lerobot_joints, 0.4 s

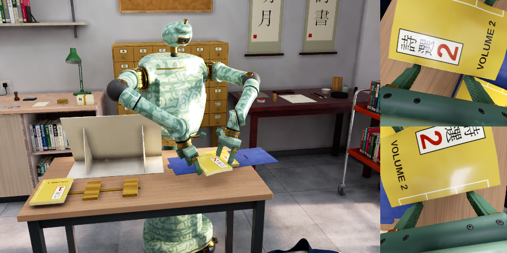R joints 102 39 -126 97 -87 47 -47, 487 -164 70, 4 34 -94, 99 -15 -1, 91. L joints 95 9 -116 73 -83 58 -60, 509 -20 72, -5 -33 -94, -99 14 1, 91. Torso joints 351. Base. Camera 1568 -888 672, -80 52 -30, 55 83 -1
{"right_j1.pos": 101.8, "right_j2.pos": 39.2, "right_j3.pos": -125.5, "right_j4.pos": 96.6, "right_j5.pos": -87.5, "right_j6.pos": 47.2, "right_j7.pos": -47.1, "right_grip.pos": 83, "left_j1.pos": 94.9, "left_j2.pos": 9.1, "left_j3.pos": -116.2, "left_j4.pos": 72.5, "left_j5.pos": -83.5, "left_j6.pos": 58.1, "left_j7.pos": -59.7, "left_grip.pos": 83, "t1.pos": 351.3, "forward.pos": 0.0, "left.pos": 0.0, "turn_left.pos": 0.0}

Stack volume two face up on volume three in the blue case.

{"right_j1.pos": 104.6, "right_j2.pos": 30.2, "right_j3.pos": -127.8, "right_j4.pos": 109.0, "right_j5.pos": -104.7, "right_j6.pos": 43.5, "right_j7.pos": -10.9, "right_grip.pos": 83, "left_j1.pos": 97.9, "left_j2.pos": 22.9, "left_j3.pos": -118.8, "left_j4.pos": 90.5, "left_j5.pos": -86.6, "left_j6.pos": 55.1, "left_j7.pos": -60.8, "left_grip.pos": 83, "t1.pos": 351.4, "forward.pos": 0.0, "left.pos": 0.0, "turn_left.pos": 0.0}
